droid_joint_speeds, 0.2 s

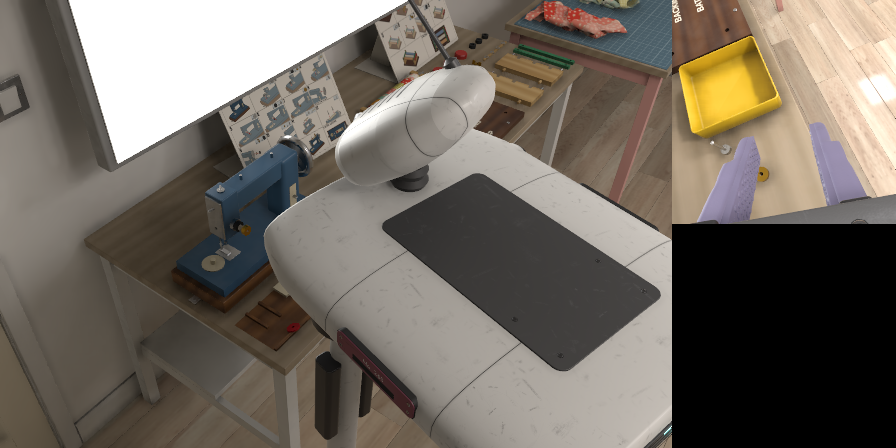R joints 92 106 -99 107 59 -87 -74, 625 -461 233, 4 -69 -72, -100 -5 -1, 39. Torso joints 636. Base. Camera -362 543 1266, 59 -46 -66, -61 -79 0

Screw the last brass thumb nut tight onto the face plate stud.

[0.00, 0.00, 0.00, 0.00, 0.00, 0.00, 0.00, 0.65, 0.000, -0.001, 0.002, 0.00]
